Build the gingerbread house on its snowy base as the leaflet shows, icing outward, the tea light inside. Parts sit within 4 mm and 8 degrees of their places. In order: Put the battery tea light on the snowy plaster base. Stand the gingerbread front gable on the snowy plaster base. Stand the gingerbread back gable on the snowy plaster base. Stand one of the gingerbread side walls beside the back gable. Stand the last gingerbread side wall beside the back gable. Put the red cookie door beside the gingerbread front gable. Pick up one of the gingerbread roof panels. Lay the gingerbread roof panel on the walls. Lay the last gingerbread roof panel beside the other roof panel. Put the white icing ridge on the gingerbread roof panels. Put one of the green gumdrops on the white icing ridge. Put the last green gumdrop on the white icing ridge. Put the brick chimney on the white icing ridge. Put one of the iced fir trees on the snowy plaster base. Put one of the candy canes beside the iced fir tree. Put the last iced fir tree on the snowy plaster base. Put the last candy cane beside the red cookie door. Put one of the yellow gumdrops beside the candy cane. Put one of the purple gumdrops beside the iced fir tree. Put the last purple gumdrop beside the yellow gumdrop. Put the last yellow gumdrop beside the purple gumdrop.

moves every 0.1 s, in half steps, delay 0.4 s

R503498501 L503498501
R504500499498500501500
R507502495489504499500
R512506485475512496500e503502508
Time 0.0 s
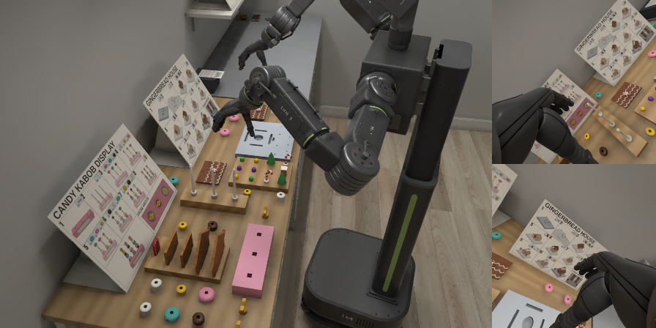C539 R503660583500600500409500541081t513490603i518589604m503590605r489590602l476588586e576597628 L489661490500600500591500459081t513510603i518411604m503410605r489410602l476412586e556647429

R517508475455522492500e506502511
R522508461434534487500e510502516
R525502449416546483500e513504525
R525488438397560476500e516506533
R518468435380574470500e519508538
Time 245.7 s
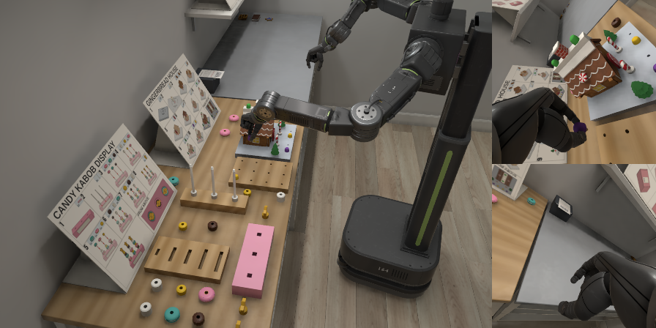C539 R572703678500600500422500563020t513517605i513562606m505536562r492534556l482533550e637638721 L502708557474596492526499404006t512474604i513449606m506463555r492465549l482466545e584668510

L606484624502516499500i502512496
L606514622504514499500
L595552611504514499500
L581592595502512499500
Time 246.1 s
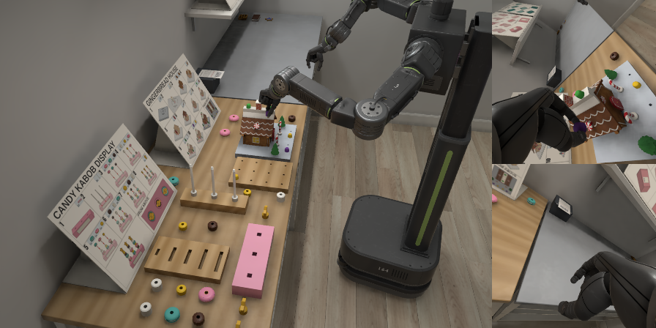C539 R572703678500600500422500563020t513517605i513562606m505536562r492534556l482533550e637638721 L518696576473596495518500402006t513474604i513450605m506462553r492464548l482465543e586663506

L560620570502510499500
L539636546t502488496i502511496
L523628524502504499500t502487496i502512496
L512604511
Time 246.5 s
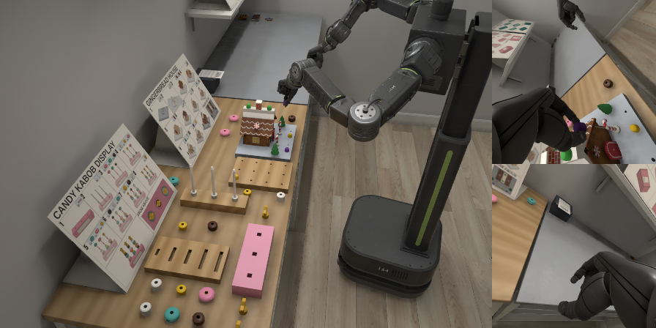C539 R572703679500600500422500563020t513517605i513562606m505536562r492534556l482533550e637638721 L535700596473596498510500401006t513474604i513450606m506462553r492464547l482465543e584668510

L508570504
L504536501
L502512499t502491497i501509497
Lt502494499i501506499m500501501l500500501
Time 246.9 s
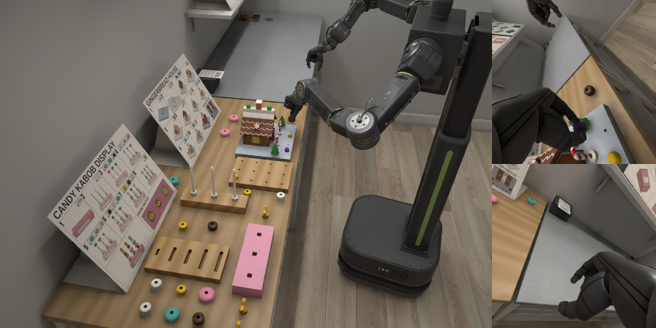C539 R572703678500600500422500563020t513517605i513562606m505536562r492534556l482533550e637638721 L542722604474597499506501400006t513474604i513449606m506462553r492464547l482465543e586679515

Lm500501502r500500501
Lr500500502l501501502
L502500499i501507498m500500502
L501506502498500501500t500494499i500506498r500501502
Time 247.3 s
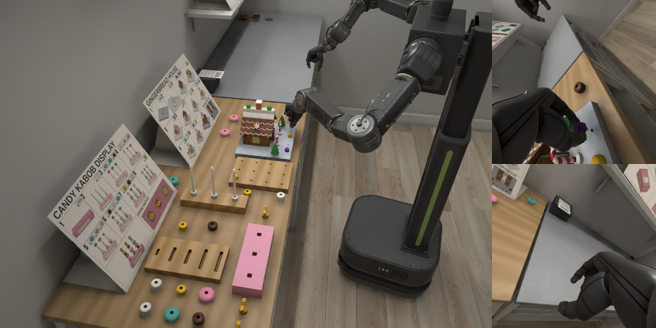C539 R572703678500600500422500563020t513517605i513562606m505536562r492534556l482533550e637638721 L542729604474596499506501400006t513474604i513449606m506462553r492464547l482465543e588682516

L501510502m500500502l500500501
L501512502t500494498
L500512500
L502510499
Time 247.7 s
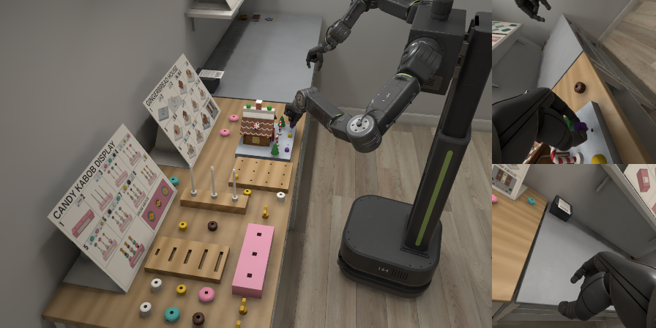C539 R572703678500600500422500563020t513517605i513562606m505536562r492534556l482533550e637638721 L542729604474596499506501400006t514474605i513449606m506463555r492464549l482466545e588682516

L502508499
L502510499t501493498i501506498
L502512499
L503512501
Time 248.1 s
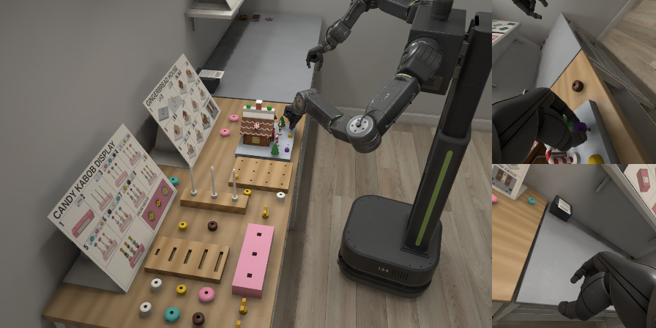C539 R572703679500600500422500563020t513517605i513562606m505536562r492534556l482533550e637638721 L542731604474596499506500400006t513474605i513449606m506463557r492465550l482466545e588683516

L503510501i501507498
hold
L502502499
hold
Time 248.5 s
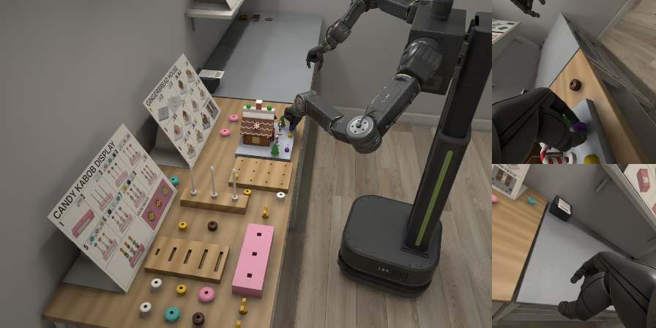C539 R572703678500600500422500563020t513517605i513562606m505536562r492534556l482533550e637638721 L542734604474596499506500400006t513474604i513449606m506463557r492465550l482466545e588684517

hold
hold
Lt500496499i500504499
L503500501t500499500i500501500
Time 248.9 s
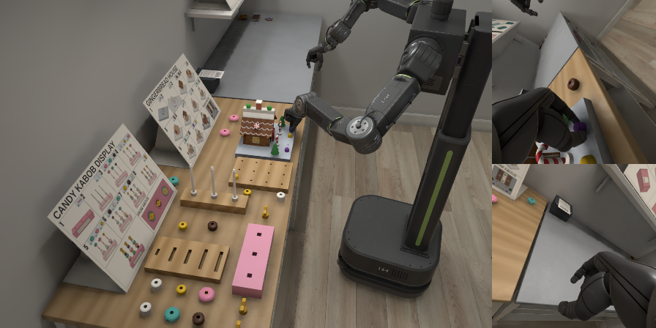C539 R572703678500600500422500563020t513517605i513562606m505536562r492534556l482533550e637638721 L542735604474596499506500400006t513474604i513449606m506463557r492465550l482466545e588685517

Lt500501500i500499500
Lt500501500i500499500
L502500499t500502500i500498500
Lt500502500i499497500
Lt500506500i499492500m500500501r500500501l500500501
Lt500505500i500491499m500500502r500501502l500501502
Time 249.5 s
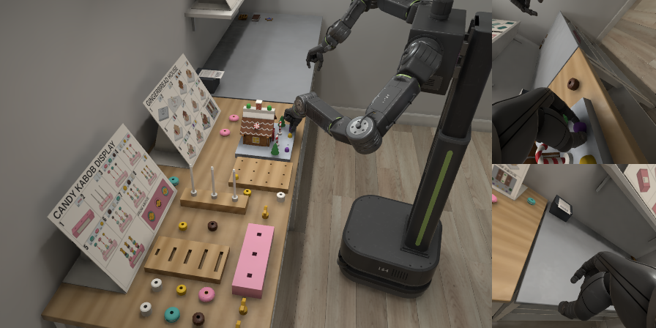C539 R572703678500600500422500563020t513517605i513562606m505536562r492534556l482533550e637638721 L542735604474596499506500400008t513475605i513448606m506463557r492465550l482466545e588685517

Li500492499m499499503r500502503l500501502
Lt500502500i500497500m499500502l501501502
L504492501t500502500i500501500m500501503r500500502l501501502
L506480500t500503500i500503500m500501503l500500501
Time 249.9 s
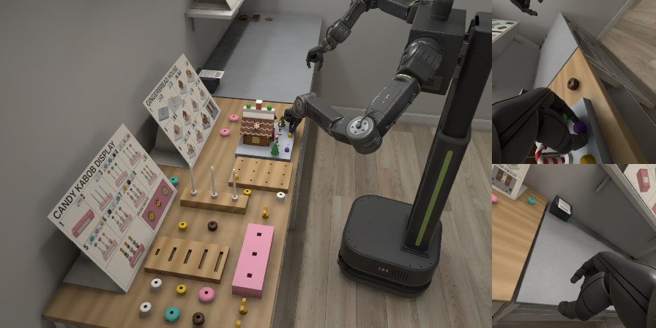C539 R572703678500600500422500563020t513517605i513562606m505536562r492534556l482533550e637638721 L542735604474596499506500400014t513479605i512443606m506463557r492465551l482466546e588685517

L508458499t500501500m500500502l500500501
L508438497t500498500m500500501r500500501l500500501
L502412493500498500500
L494386483500494500500
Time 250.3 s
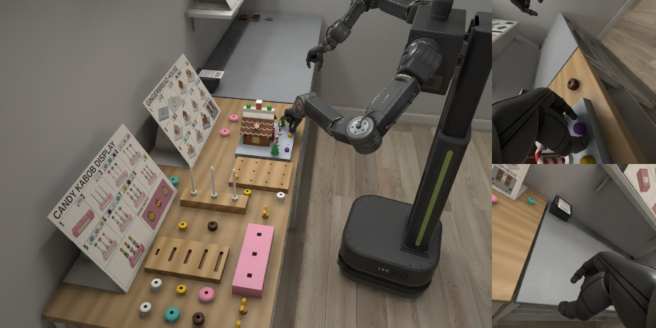C539 R572703679500600500422500563020t513517605i513562606m505536562r492534556l482533550e637638721 L542735604474596499506500400018t513482604i513439605m505463561r492467554l482468549e588685517

L482372466500492500500e483440476
L469370447500488500500e489432468
L454384427500486500500e498430463
L439404409499482498500
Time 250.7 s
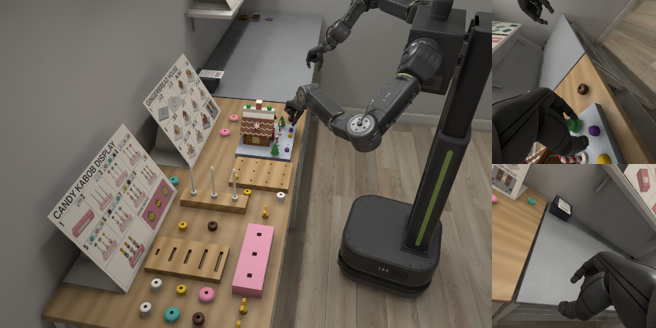C539 R572703678500600500422500563020t513517605i513562606m505536562r492534556l482533550e637638721 L542723604473596498507500400016t513480604i513441605m505464562r492467555l482467550e587682515

L427430394499480498500
L418454384500476500500
L416480379500476500500
L413498378500476500500
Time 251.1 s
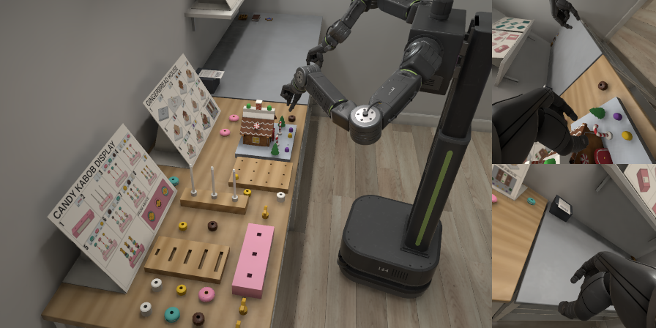C539 R572703679500600500422500563020t513517605i513562606m505536562r492534556l482533550e637638721 L536702594473596497514500401016t513480604i513441605m505464562r492467555l482467550e586671510

L414516379500476500500
L413530382498476501500
L416546385498476501500
L417556387498476501500
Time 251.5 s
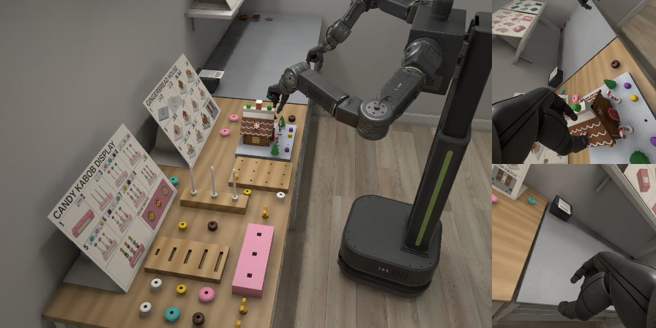C539 R572703678500600500422500563020t513517605i513562606m505536562r492534556l482533550e637638721 L522695574475597494527501404016t513480604i513441605m505464562r492467555l482467550e589662503

L420568392498476501500
L424580397499478503500
L433594411497480503500
L443604427496484501500
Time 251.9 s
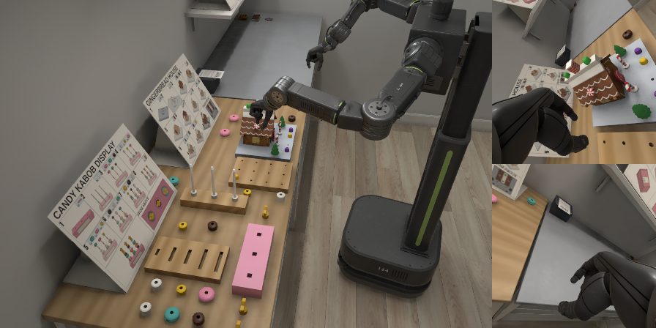C539 R572703678500600500422500563020t513517605i513562606m505536562r492534556l482533550e637638721 L507700554477597491540501408016t513480604i513441605m505464562r492467555l482467550e590661502

L459600449496488501500
L475584471
L490558489
L497532499
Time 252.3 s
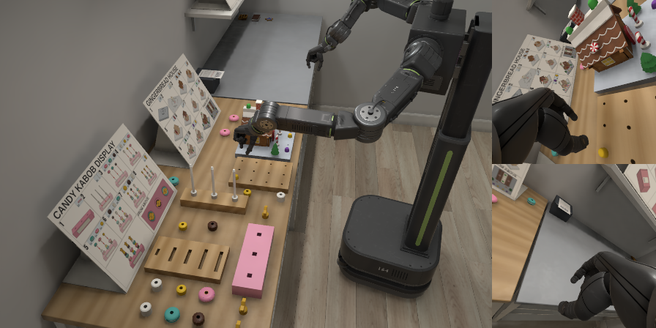C539 R572703678500600500422500563020t513517605i513562606m505536562r492534556l482533550e637638721 L493714537478597488551501414016t513480604i513441605m505464562r492467555l482467550e586667507

L503512501
hold
hold
hold
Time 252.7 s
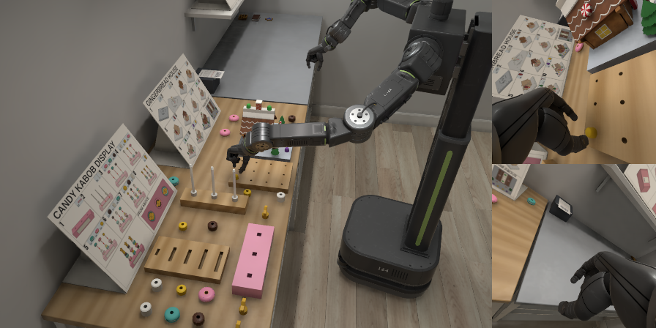C539 R572703678500600500422500563020t513517605i513562606m505536562r492534556l482533550e637638721 L488728531478597486555500416016t513480604i513441605m505464562r492467555l482467550e582673515

L503498501
hold
L502506499
L500514500500498500500
L497522499
L497524499
